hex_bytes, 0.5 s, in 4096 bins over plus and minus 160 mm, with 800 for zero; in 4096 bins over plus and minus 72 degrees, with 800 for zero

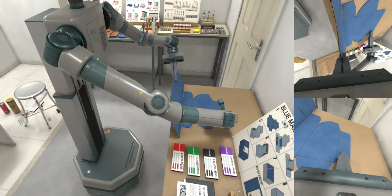R 401 790 769, 26 65 71, 97 -18 -18, 0. L 146 650 957, 1 62 -78, 95 -25 -19, 3. Base. Camera 1590, -2 64 77, 100 4 0

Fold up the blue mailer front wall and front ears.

7F9808800800800800FFD8DED068BB9CD7FE5DFFFB800800800
